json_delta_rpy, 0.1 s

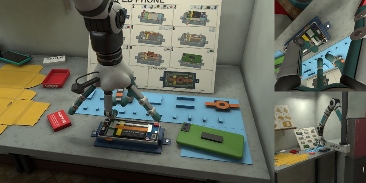R 535 7 59, 1 -2 -100, 97 24 0, 29, tips 0 -22 132, 112 -37 129, 13 18 133, -13 18 132, -113 -37 129. Base. Camera 81 -281 485, 74 37 -57, 42 -91 -4

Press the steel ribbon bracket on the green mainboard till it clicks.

{"arm": {"position": {"x": 5.3, "y": 1.5, "z": 0.4}, "rotation": {"roll": 0.3, "pitch": 0.3, "yaw": 0.0}}}
